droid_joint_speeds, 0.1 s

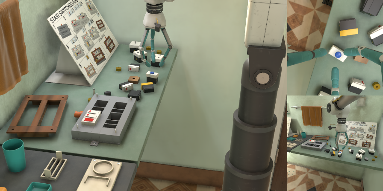R joints 34 80 -67 127 63 -70 61, 368 -392 90, -1 0 -100, 98 -19 -1, 38, tips 0 -25 200, 22 13 199, -22 13 199. Torso joints 519. Base. Camera 88 1057 779, 19 -85 -49, -98 -21 -1

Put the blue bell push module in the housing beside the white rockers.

[-0.12, -0.13, -0.06, -0.21, -0.15, 0.14, 0.14, 0.78, 0.000, 0.000, 0.000, 0.000, 0.000, 0.000, 0.000, 0.000, 0.000, 0.000, 0.000, 0.000, 0.00]
